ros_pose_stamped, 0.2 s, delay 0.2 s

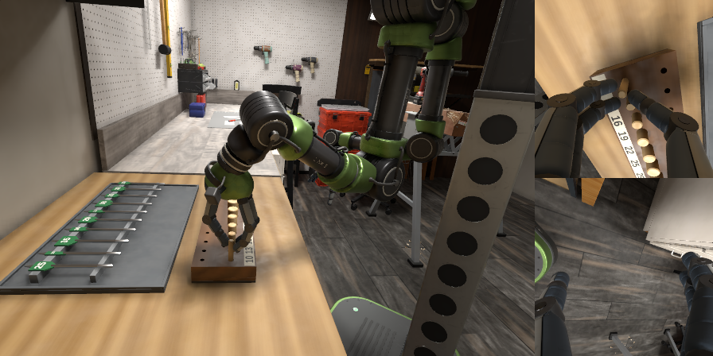R 416 -230 691, 37 -5 -93, 84 -41 36, 126, tips 0 -75 146, 12 74 147, -12 74 147. L 242 550 870, -9 1 -100, 95 30 -9, 9, tips 0 13 145, 12 -16 147, -12 -10 146. Base. Camera -89 927 1177, 53 -78 -34, -81 -58 6
right_pose: {position: {x: 0.4161, y: -0.2296, z: 0.6912}, orientation: {x: 0.826, y: 0.530, z: 0.146, w: 0.123}}
right_gripper: {position: 0.1261}
right_thumb: {thumb_x: 0.0000, thumb_y: -0.0749, thumb_z: 0.1456}
right_index: {index_x: 0.0115, index_y: 0.0737, index_z: 0.1467}
right_middle: {middle_x: -0.0115, middle_y: 0.0737, middle_z: 0.1467}
left_pose: {position: {x: 0.2417, y: 0.5500, z: 0.8702}, orientation: {x: -0.592, y: -0.805, z: 0.024, w: 0.041}}
left_gripper: {position: 0.0094}
left_thumb: {thumb_x: 0.0000, thumb_y: 0.0133, thumb_z: 0.1450}
left_index: {index_x: 0.0115, index_y: -0.0160, index_z: 0.1470}
left_middle: {middle_x: -0.0115, middle_y: -0.0103, middle_z: 0.1455}
base: {forward: 0.0000, left: 0.0000, turn_left: 0.000}

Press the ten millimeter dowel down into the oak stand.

right_pose: {position: {x: 0.4160, y: -0.2297, z: 0.6913}, orientation: {x: 0.826, y: 0.530, z: 0.147, w: 0.123}}
right_index: {index_x: 0.0115, index_y: 0.0736, index_z: 0.1467}
right_middle: {middle_x: -0.0115, middle_y: 0.0736, middle_z: 0.1467}
left_pose: {position: {x: 0.2421, y: 0.5497, z: 0.8736}, orientation: {x: -0.592, y: -0.805, z: 0.021, w: 0.036}}
left_gripper: {position: 0.0181}
left_thumb: {thumb_x: 0.0000, thumb_y: 0.0183, thumb_z: 0.1447}
left_index: {index_x: 0.0115, index_y: -0.0174, index_z: 0.1474}
left_middle: {middle_x: -0.0115, middle_y: -0.0161, middle_z: 0.1466}
